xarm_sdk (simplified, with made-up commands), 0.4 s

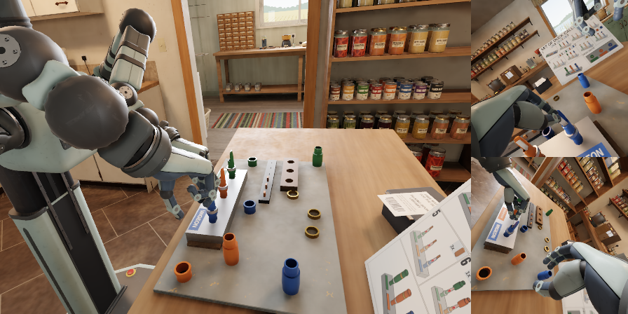R 563 -270 219, -2 1 -100, 58 81 0, 31, tips 12 18 104, 20 61 105, 5 62 105, -9 34 55. L 509 -95 143, 31 -28 -91, -95 -11 -30, 0, tips 13 -35 105, 14 -44 106, 6 -37 56, -8 -34 50. Base. Camera 717 -565 460, -23 86 -45, 97 22 -8
right.set_servo_cartesian([562.8, -269.9, 218.6, 179.9, -1.2, 144.6])
right.set_gripper_position(329)
right.move_thumb(12.2, 17.7, 104.2)
right.move_index(20.0, 61.3, 104.9)
right.move_middle(5.4, 61.8, 104.9)
right.move_ring(-8.5, 33.9, 55.5)
left.set_servo_cartesian([509.3, -95.3, 143.0, -161.9, -17.5, -89.1])
left.set_gripper_position(0)
left.move_thumb(12.8, -34.7, 104.9)
left.move_index(14.0, -44.1, 105.8)
left.move_middle(5.6, -37.1, 56.1)
left.move_ring(-8.3, -34.2, 50.2)
base.move(0.0, 0.0, 0.0)

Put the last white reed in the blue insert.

right.set_servo_cartesian([562.5, -271.1, 218.5, 179.8, -1.2, 144.6])
right.set_gripper_position(330)
right.move_thumb(12.4, 17.5, 104.2)
right.move_index(20.0, 60.5, 104.9)
right.move_middle(5.4, 61.8, 104.8)
right.move_ring(-8.5, 33.9, 55.6)
left.set_servo_cartesian([509.0, -97.5, 133.9, -160.0, -17.3, -89.7])
left.move_thumb(13.7, -42.4, 102.5)
left.move_index(15.0, -37.5, 103.7)
left.move_middle(5.6, -37.1, 56.7)
left.move_ring(-8.3, -34.2, 50.1)
base.move(0.1, 0.0, 0.0)
